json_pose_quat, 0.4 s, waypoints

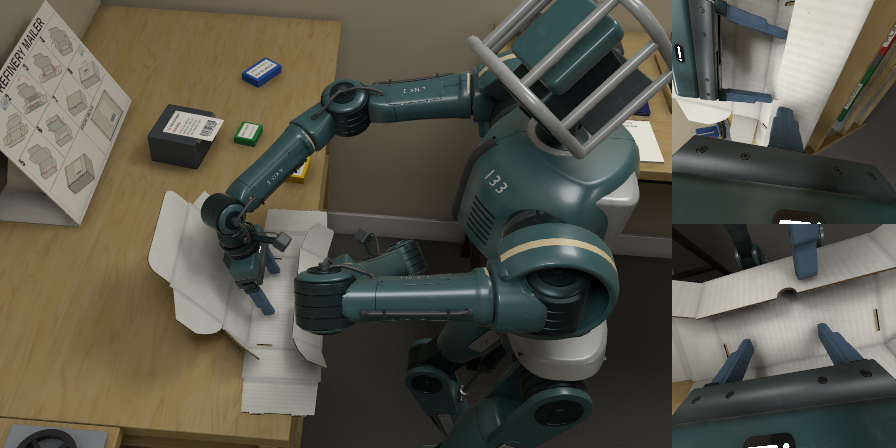R 471 -14 877, -37 -1 -93, -2 100 0, 90. L 393 25 894, 80 3 -60, -60 -4 -80, 0. Base. Camera 319 939 2050, 2 -70 -72, -100 -7 3
{"right": {"position": [0.471, -0.014, 0.877], "rotation": [0.187, 0.008, -0.982, 0.001], "gripper": 0.090}, "left": {"position": [0.393, 0.025, 0.894], "rotation": [0.319, -0.650, 0.616, -0.309], "gripper": 0.000}, "base": [0.000, 0.000, 0.000]}

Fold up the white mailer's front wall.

{"right": {"position": [0.470, -0.014, 0.866], "rotation": [0.187, 0.010, -0.982, 0.002], "gripper": 0.089}, "left": {"position": [0.401, 0.026, 0.876], "rotation": [0.311, -0.654, 0.620, -0.300]}}
